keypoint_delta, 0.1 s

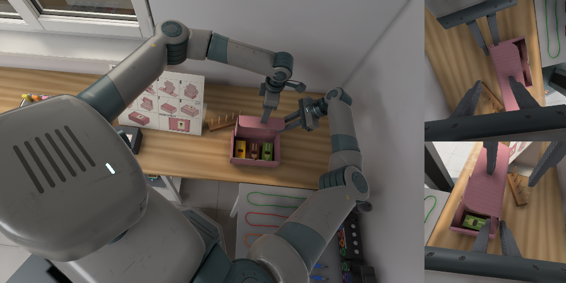R 292 910 502, -59 81 3, 4 -1 100, 23. L 211 825 519, 0 100 -1, -20 -1 -98, 68. Base. Camera 1056, 0 90 43, 100 0 0

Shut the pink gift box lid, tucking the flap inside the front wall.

R497500498498499474500500524 L497519489503501519496500484
